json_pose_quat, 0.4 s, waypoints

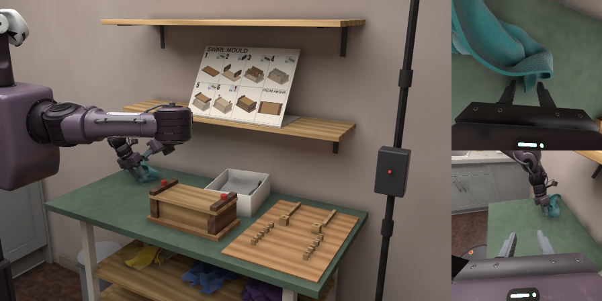R 501 -170 1102, 25 78 -57, 97 -22 11, 43. L 704 70 886, 30 -32 -90, -8 -95 31, 43. Base. Camera -702 -1145 1588, 84 46 -30, 48 -88 0
{"right": {"position": [0.501, -0.170, 1.102], "rotation": [0.247, -0.678, -0.572, -0.390], "gripper": 0.043}, "left": {"position": [0.704, 0.070, 0.886], "rotation": [0.159, 0.975, -0.015, 0.156], "gripper": 0.043}, "base": [0.000, 0.000, 0.000]}

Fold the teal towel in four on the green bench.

{"right": {"position": [0.501, -0.170, 1.101]}, "left": {"position": [0.703, 0.069, 0.883], "rotation": [0.161, 0.974, -0.015, 0.159], "gripper": 0.038}}
